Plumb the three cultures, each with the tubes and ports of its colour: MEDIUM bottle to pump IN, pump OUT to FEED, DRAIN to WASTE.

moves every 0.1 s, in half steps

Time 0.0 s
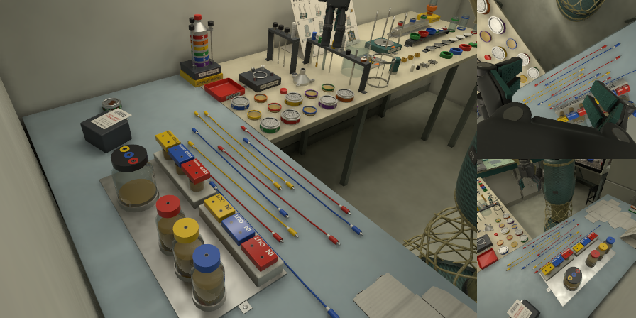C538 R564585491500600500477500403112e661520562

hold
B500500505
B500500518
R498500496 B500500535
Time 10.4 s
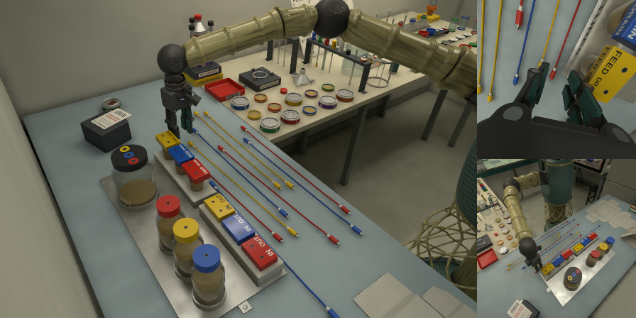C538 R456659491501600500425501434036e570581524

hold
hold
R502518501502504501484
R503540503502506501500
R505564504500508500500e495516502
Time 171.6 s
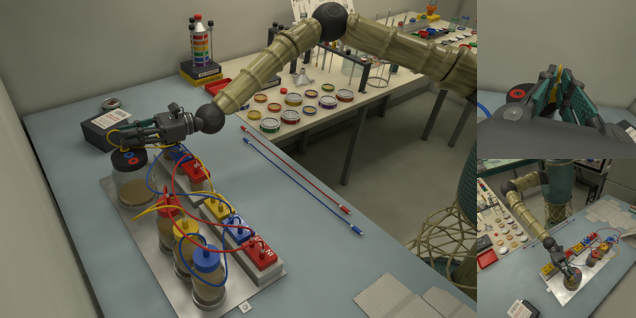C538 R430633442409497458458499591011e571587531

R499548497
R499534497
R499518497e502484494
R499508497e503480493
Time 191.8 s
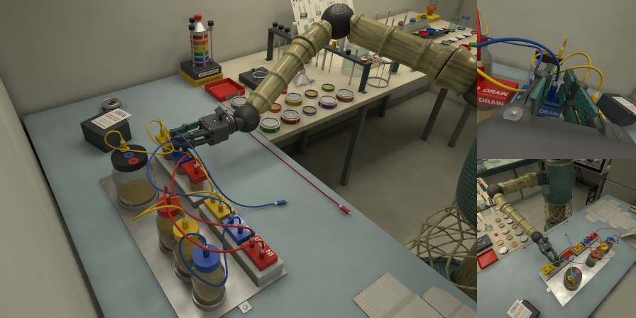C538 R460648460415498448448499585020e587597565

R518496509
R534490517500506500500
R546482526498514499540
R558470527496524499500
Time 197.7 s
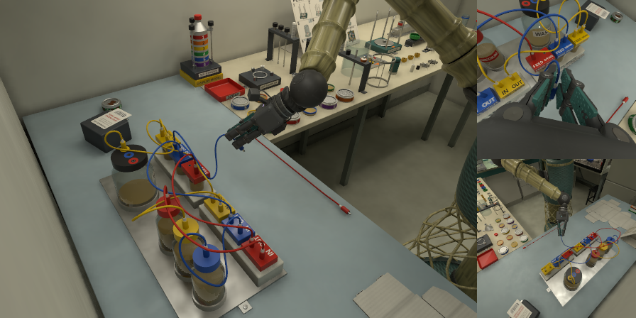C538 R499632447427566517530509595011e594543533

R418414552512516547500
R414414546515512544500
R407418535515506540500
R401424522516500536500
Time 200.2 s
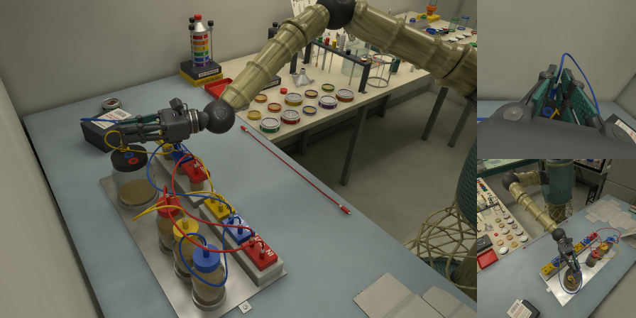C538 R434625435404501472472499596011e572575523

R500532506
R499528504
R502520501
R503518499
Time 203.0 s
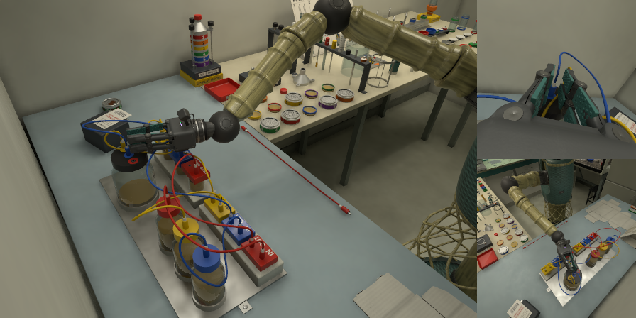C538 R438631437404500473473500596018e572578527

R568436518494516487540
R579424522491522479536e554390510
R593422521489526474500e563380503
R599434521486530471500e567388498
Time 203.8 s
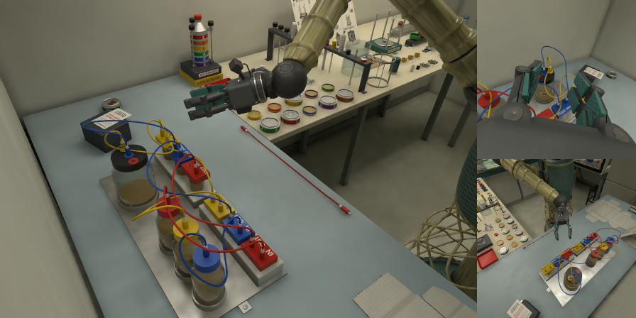C538 R479611445406534505513521597060e596541532

R626524491482528463500e533456491
R627530483480526462500
R626534478480526462500
R625538478481526460500
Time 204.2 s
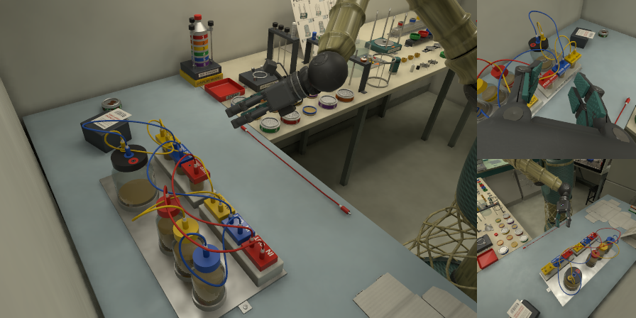C538 R507616443420558515537527589060e602534532

R622540474479524460500
R621542470479522460500
R620544472480522458500
R619550471481520456500
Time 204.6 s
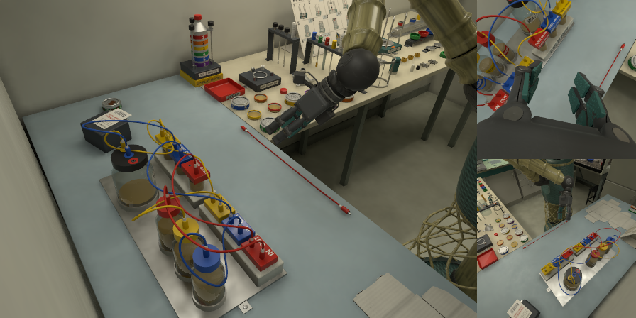C538 R533625437443581517559526577060e603533532

R617554470481520456500
R613560469479518453500
R608566471481516454500
R596572475482516457500
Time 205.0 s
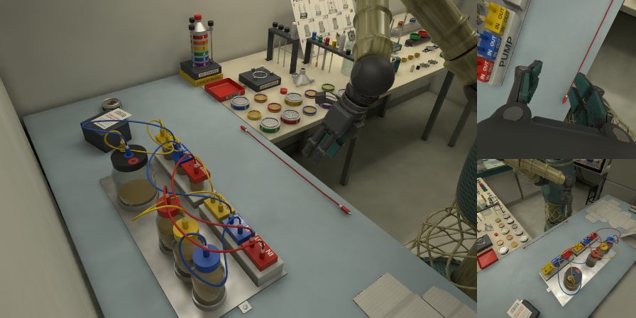C538 R557638431473596510575514565060e599538534

R580574477485514462500e459556512
R563574482487510467500
R544566487490506475500
R529552492494504483500
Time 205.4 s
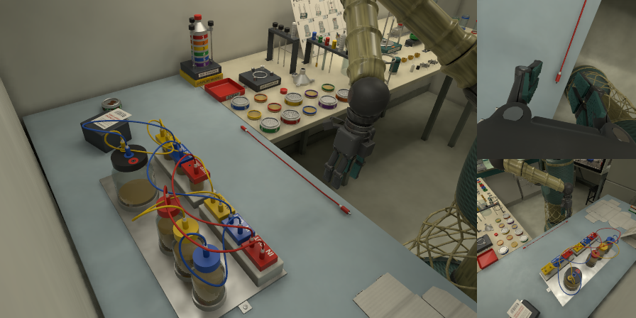C538 R571653428496600503581502558060e591548535

R517536494497502490500
R510522497498502495500
R505510498
hold
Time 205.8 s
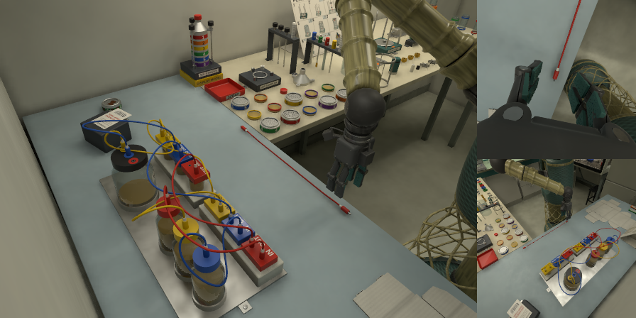C538 R573658427501600501582499557060e589551535

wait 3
R500500500
hold
R499502502
hold
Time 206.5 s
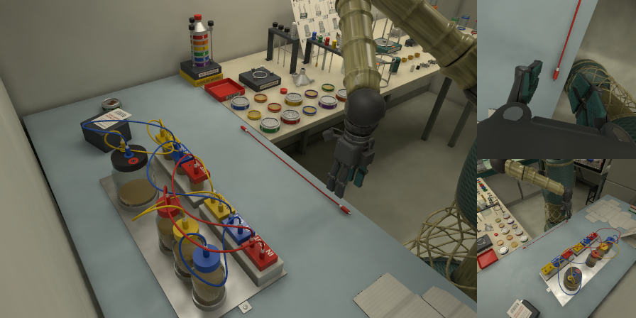C538 R573658427501600501582499557060e589551535

R500500500
hold
hold
R502516501500500500460
R503538503
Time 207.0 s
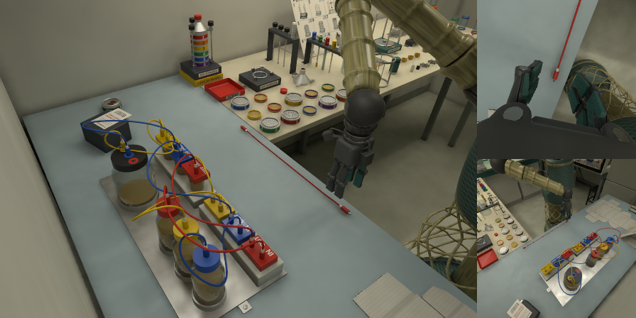C538 R573660427501600501582499557060e588552535

R503560503502498501500
R504570501
R502562501e477530487
R502546501
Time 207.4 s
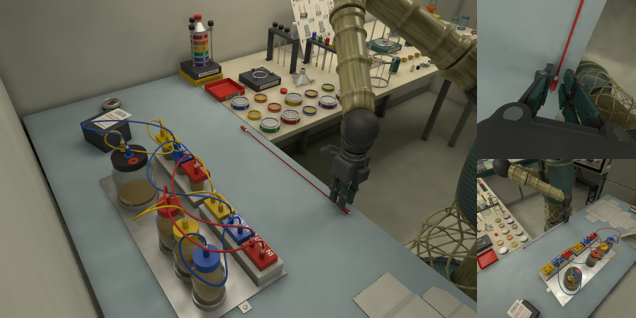C538 R574673428501600502582498558020e584557532

R501530503
R502518501500500500480
hold
R501502498
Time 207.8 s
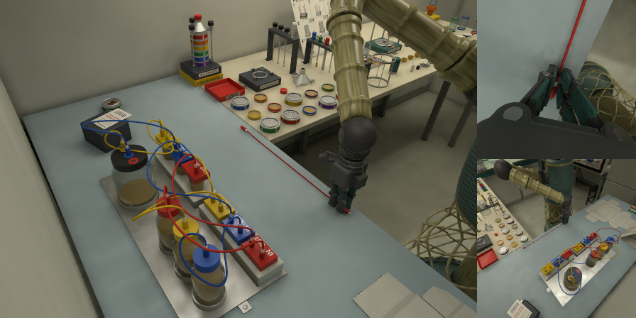C538 R574678428501600502582498557012e582559531

hold
hold
hold
R496490500
R489478500500502504500
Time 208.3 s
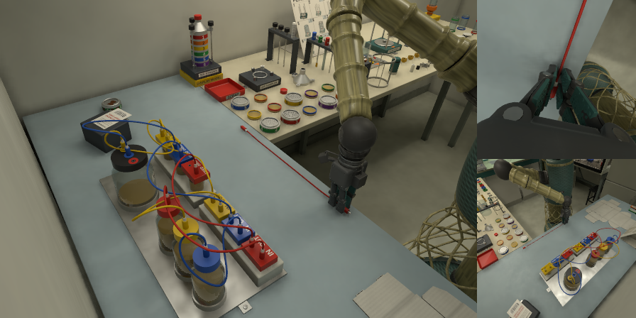C538 R573676428501600502582498557011e582559531

R474458505501502513500
R458444509506502524500
R436432516510504534500
R417428521518502543500e535432477
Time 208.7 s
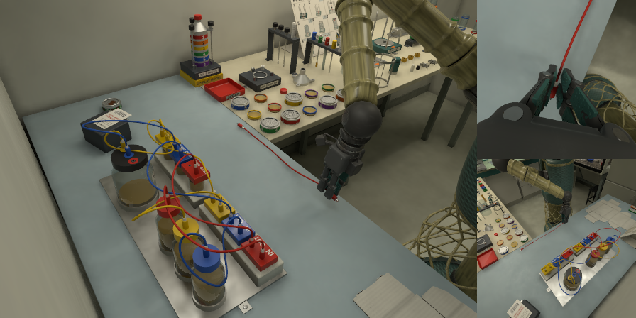C538 R564666430485599505582510556011e588549530

R404432527522496549500
R396438530525492552500
R392442529527486551500
R395446528530480550500
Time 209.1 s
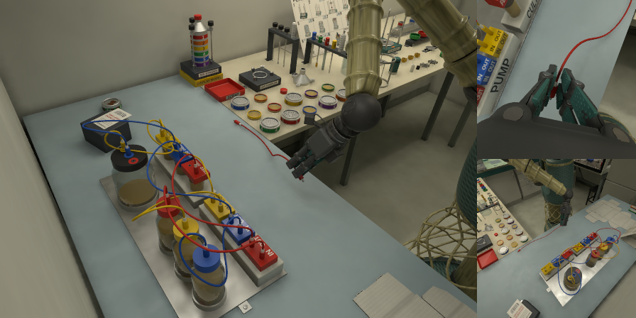C538 R540651437446582520569529566011e594537523

R397450527531474548500
R400452526529470546500
R404456525529466541500
R408458522527462541500
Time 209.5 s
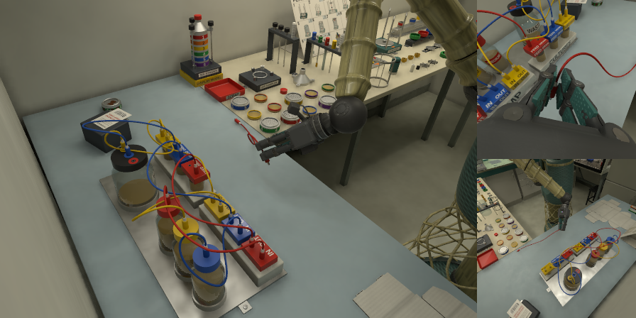C538 R518641443420556519542531586011e597532519

R411462519525460540500
R414466516524458537500
R418470513523456535500
R419472509519454535500
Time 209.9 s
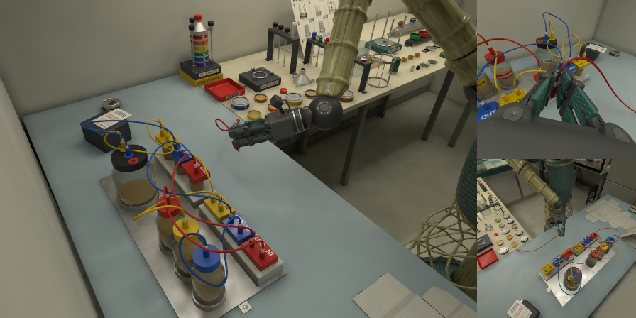C538 R500634446405531499506521598011e597535525

R421478506517452534500e488550568
R422488502516450532500e483562571
R428496493514450531500e477580575
R433506489512452530500e472594573
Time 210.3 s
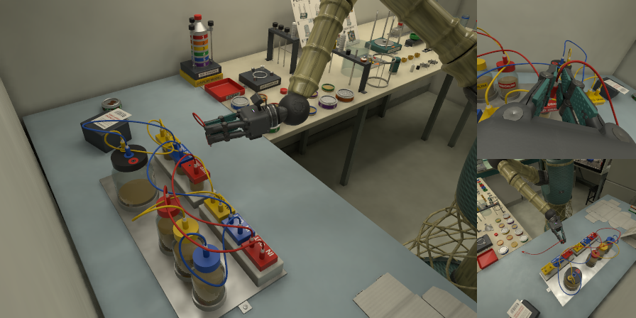C538 R483631445406510467468508594011e593548539

R440518488510460525500e469594557
R449524487506468517500e470586538
R462526487505480510500e474564518
R474524490502490507500e479544505
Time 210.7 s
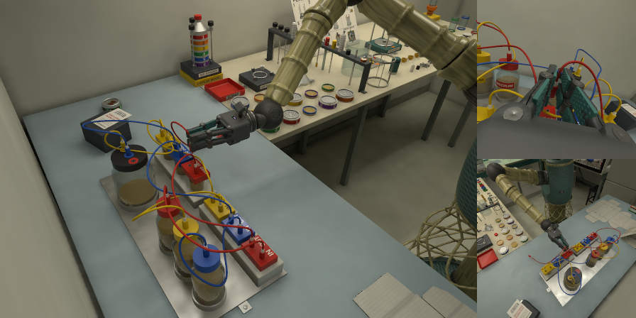C538 R474635442413502450450500587011e587564546

R486518492e484526496
R493512495500498500500e493512497
R497506497
R501502498
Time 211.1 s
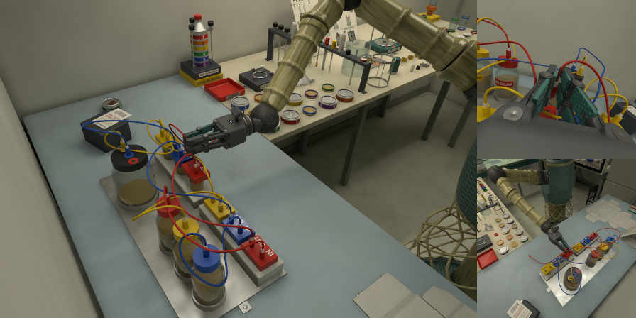C538 R472638441415501448448499585011e585568546

hold
hold
hold
R499514502499500502500
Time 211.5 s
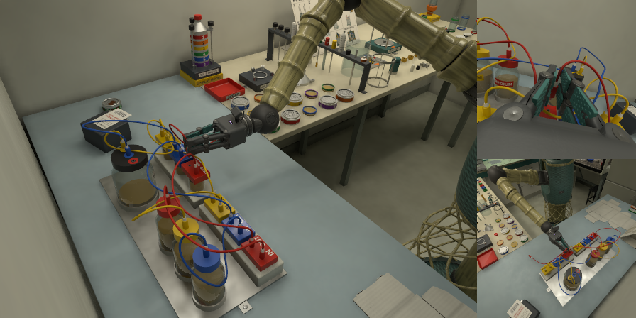C538 R472638441415501448448499585011e585568546

R500530504498500506500
R500534504
R499528502
R501518498
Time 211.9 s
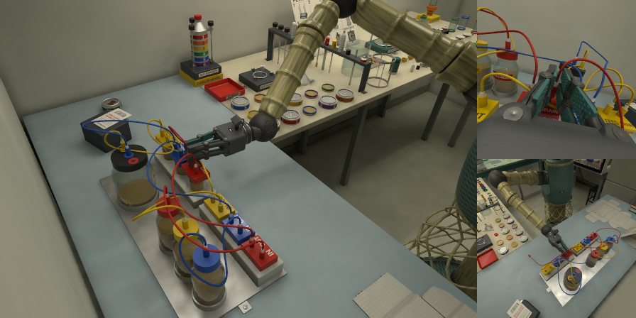C538 R472645442415499448448499586011e583573547

R503516497
R501518498
R500522500
R500532500e492510493
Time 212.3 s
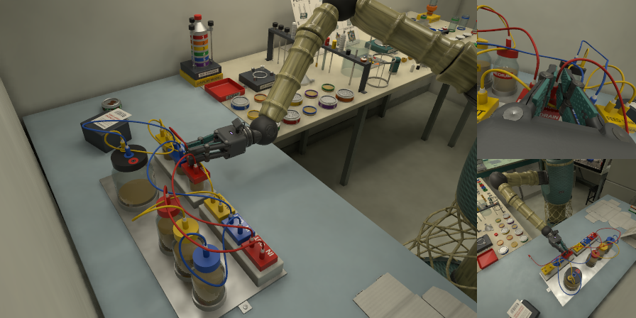C538 R472647442414497448448499586011e582576546

R500542500
R501540498
R499538497
hold
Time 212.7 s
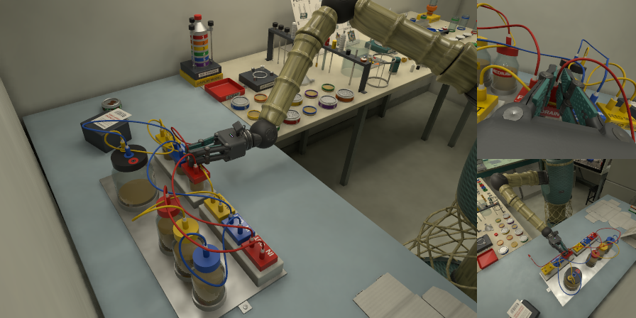C538 R472648442414495449449498586011e581578546

R499536497
R499524497
R499512497
R501502498
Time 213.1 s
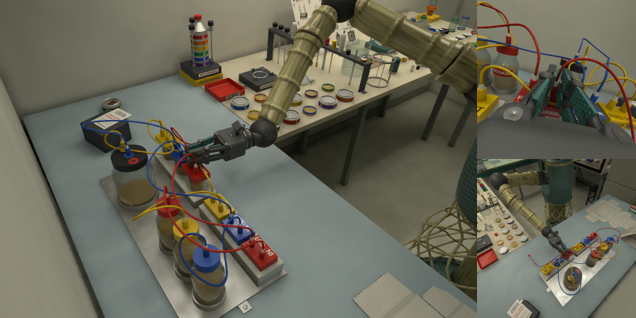C538 R472648442414497448448499586011e581577546

R501496498
R501494498
hold
hold
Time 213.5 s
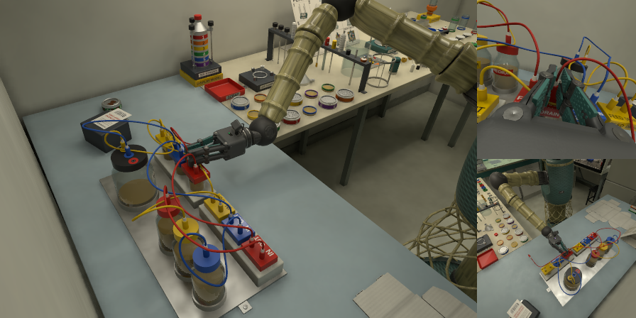C538 R471648442414499448448499586011e582576546

R501496498500500500510
R501498498500500500509
hold
R502504501
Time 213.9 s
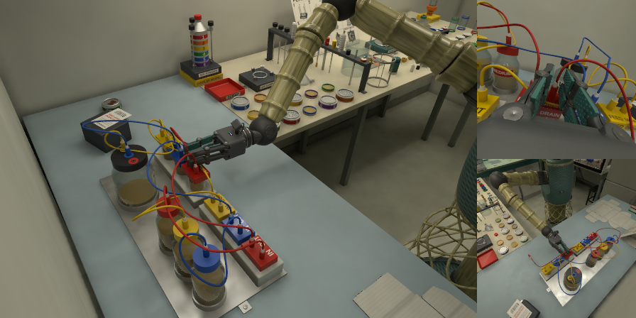C538 R472647442414499448448499586020e582575546

R509502505
R518498509
R530492516504506500500
R539488522510514497500e520450497
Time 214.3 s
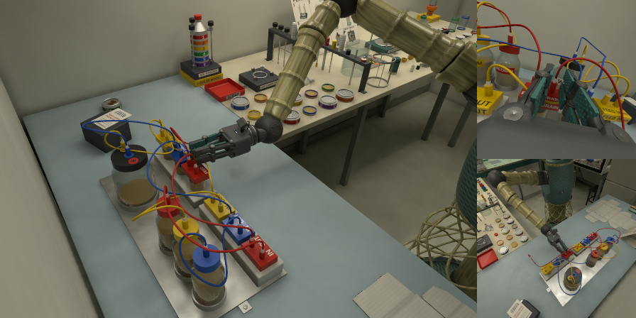C538 R476647445413500451451498587020e584574548

R543484523517524496500e522424472
R539482522522534493500e518406443
R528486517530542490500
R518486514534546485540
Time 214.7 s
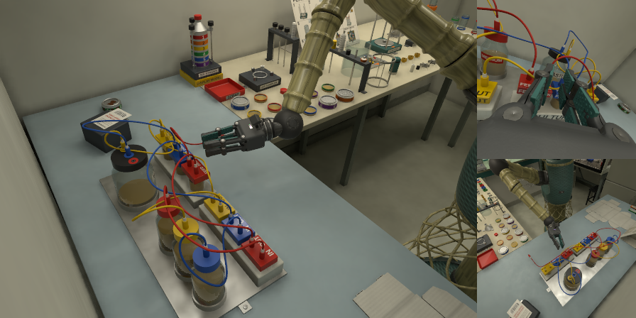C538 R483644450404512475473483595021e588555538

R516486513536548484500
R518484514537548482500
R518482515537546478500e530410351
R516482519535544475500
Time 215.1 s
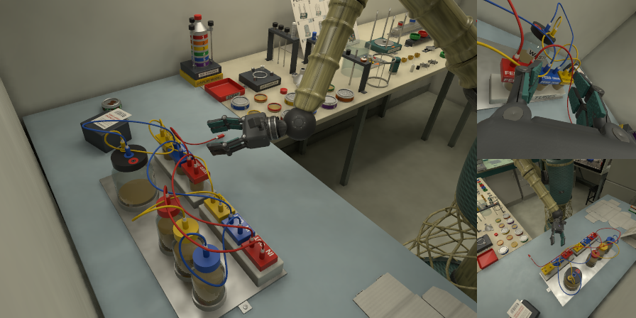C538 R486641453404526508498462593060e592535509

R517482524537542471500
R516484532536540467500
R513484537536534462500
R510486540535528460500
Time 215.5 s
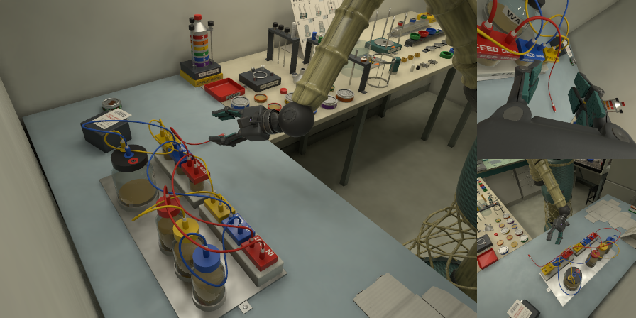C538 R490637461420541545509435575060e599524487

R508488546531518454500
R506492552528508451500
R505494560522496449500
R504496557518486449500
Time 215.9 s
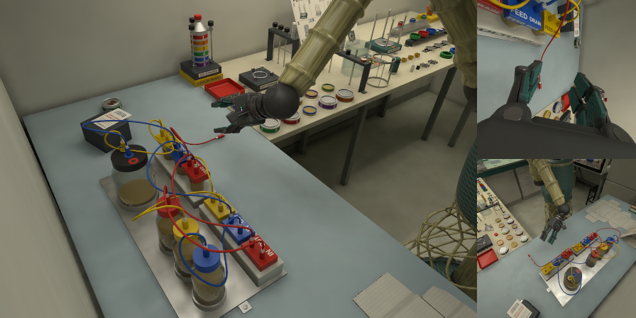C538 R491635473439557556484423561060e602522487

R501500554513476451500
R502504550510470452500
R500506549507464454500
R500506545507460455500
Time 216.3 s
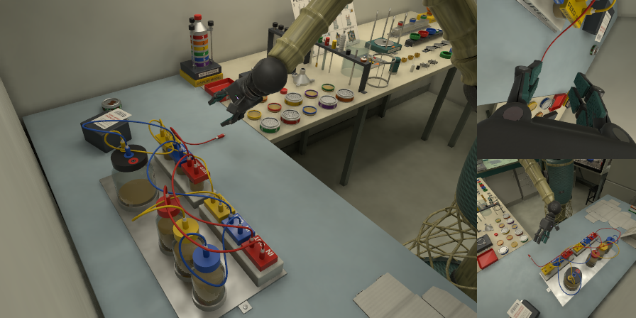C538 R491636483450573547444432547060e603523506

R500510543505458459500
R501512541503456460500
R500512539502454462500
R501514537502452462500
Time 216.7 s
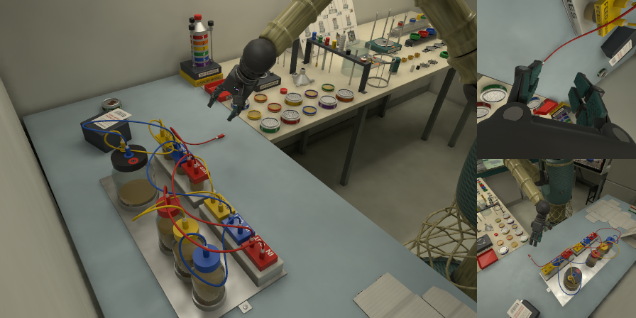C538 R492639492460586533415452522060e603530527

R502518533501452464500
R501518530500452468500
R502520529499450470500
R502520527499448470500
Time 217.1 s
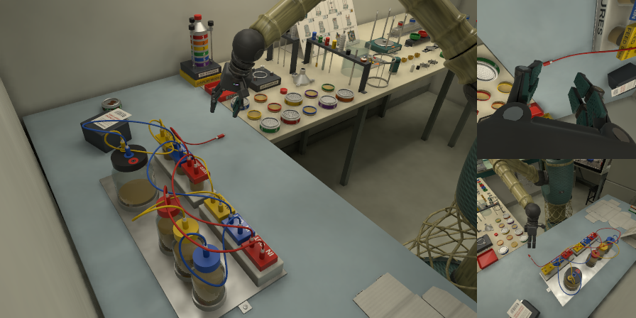C538 R492643499473594520404475488060e602540543

R501522524497448469500
R501524520496448471500
R502526518495450474500
R502526516492450476500
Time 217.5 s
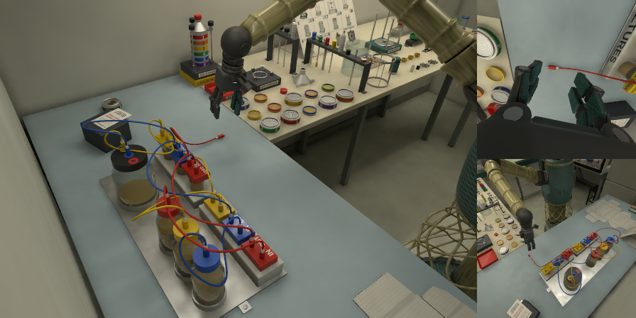C538 R492648503488599509412494453060e599552553

R501528513492454477500
R502534511493460480500
R501536509494470487500
R502534507495480492500
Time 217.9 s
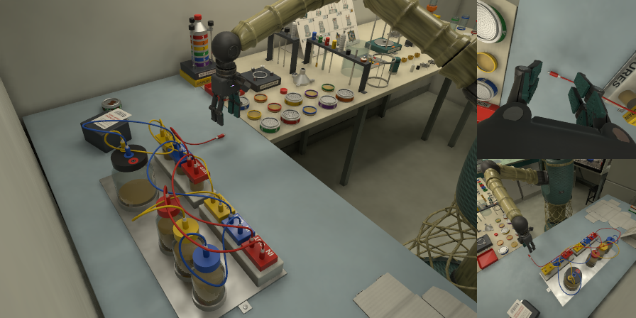C538 R493656506500600502428501431060e596562557

R503524503498488495500
R501516503499492497500
hold
hold
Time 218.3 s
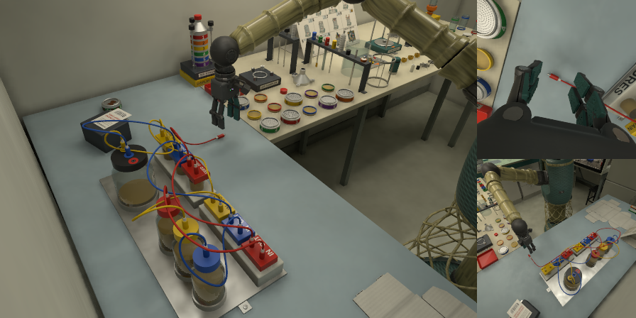C538 R493659506501600501431501427061e594566558

hold
R501500498
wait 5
R501498498
hold
hold
R501498498
hold
hold
R496500499502502501500
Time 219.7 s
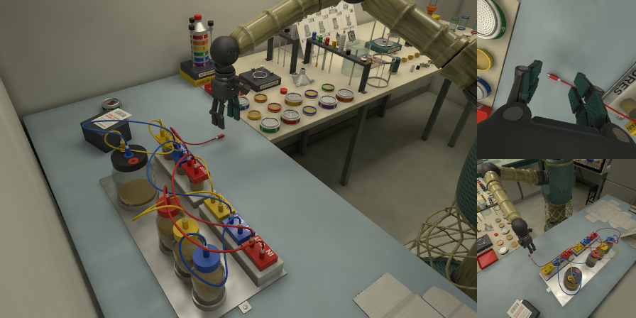C538 R493659506501600501431501427060e594565558

R492500499502504505500
R487500499506510513500
R487498501508518523500e511472494
R487496499510526530500e518460492
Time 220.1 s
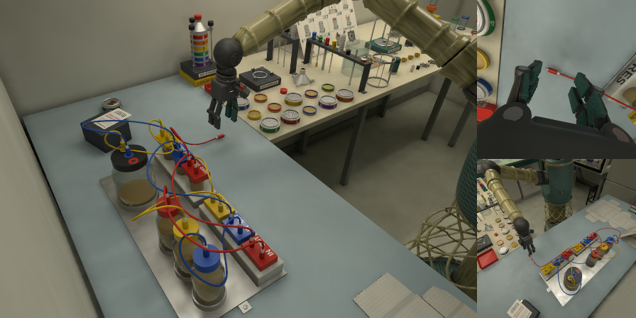C538 R490659507490599506424496435060e595563557

R490496498510532536500
R491498501506538539500
R493498502503542537500
R496496500497544535500
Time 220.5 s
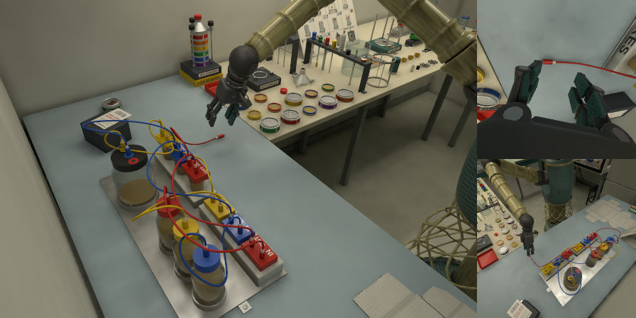C538 R488659507466593517412475459060e599553554

R496496499492546531500
R496498500486548525500
R494500500482550519500
R496500500476550512500
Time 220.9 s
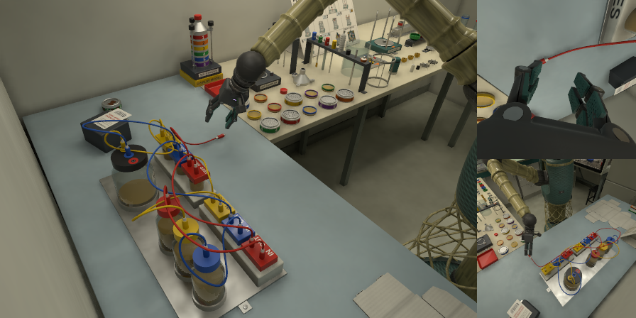C538 R487659507458588521410457496060e600548550

R496500499474550505500
R498500499473550498500
R498500499473548492500
R498500499473548487500
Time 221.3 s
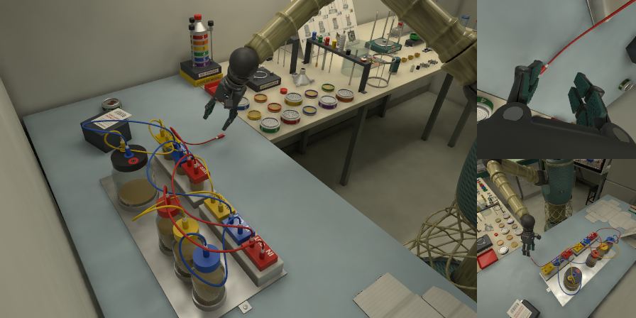C538 R486659507467593517415463537060e599550551

R498500499475546482500
R498500499475546477500
R498500499476544473500
R496500499480538475500
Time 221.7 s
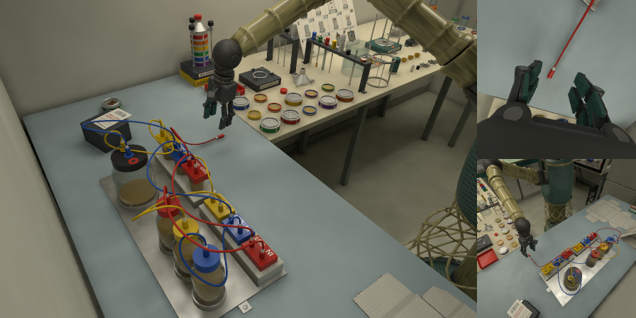C538 R486659507489599507429487569060e594557551

R492500499485532477500
R487500499490524481500
R487500499492516486500
R489498500496508494500
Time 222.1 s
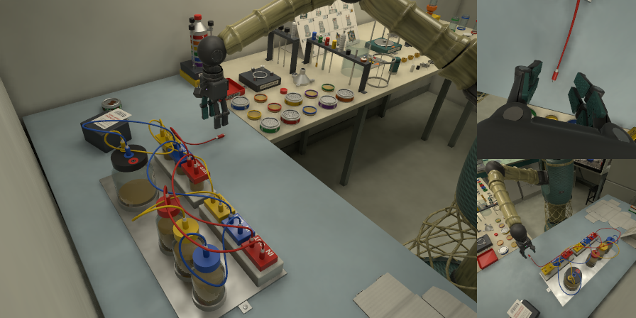C538 R483659507501600501440500580060e589562548

R491498501
hold
hold
hold
hold
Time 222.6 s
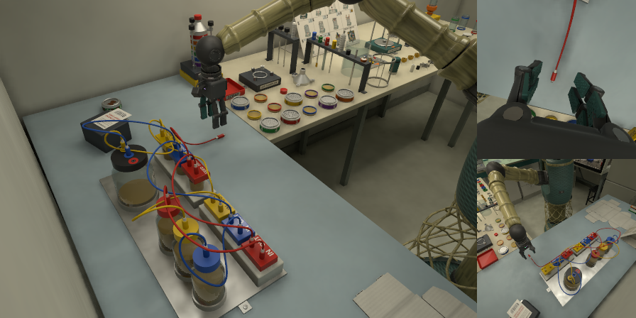C538 R482659507502600501441501581060e588563547

hold
R502518501501502498460
R502538501
R502560501500500500500e489518496
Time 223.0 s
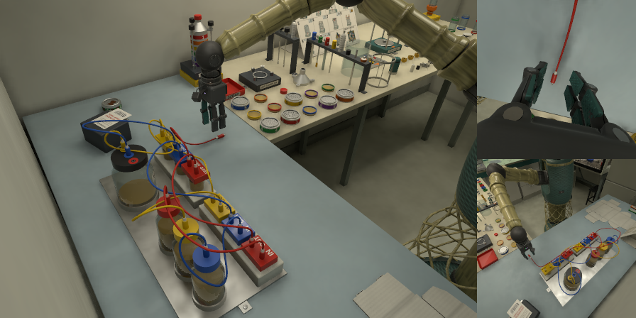C538 R482665507503600501441501581032e587565547

R502572501
R503564499
R503548499
R502530501
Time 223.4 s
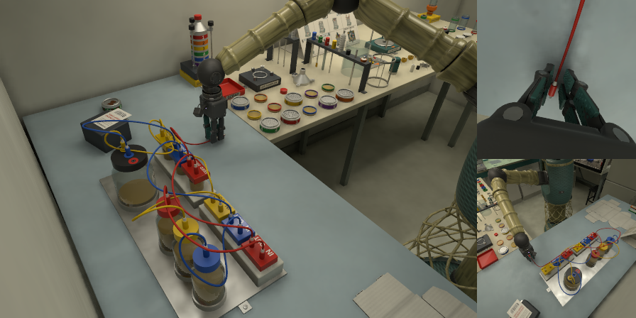C538 R483677507502600501441501581020e584570546

R502516501500500500480
hold
R501504498
hold
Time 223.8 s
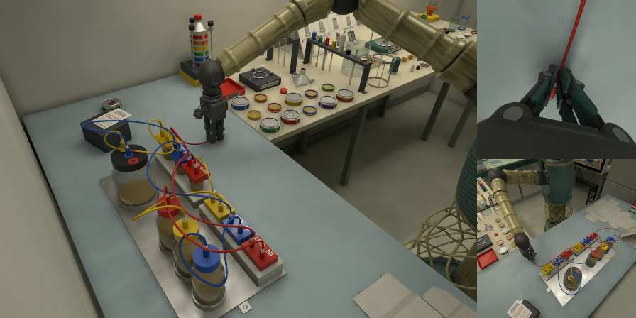C538 R483678508502600501441501581011e584571546

hold
hold
R501494496501502503500
R501480492502504505500
R499458485505510510500
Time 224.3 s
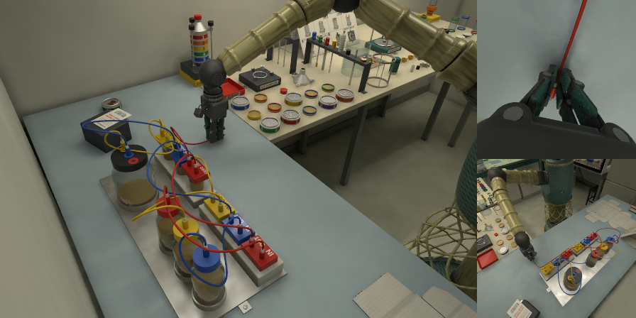C538 R483676507500600502443498582011e585569546

R500442478506516517500
R502430468509522527500
R501422460512528537500
R502418449516530543500e538386429
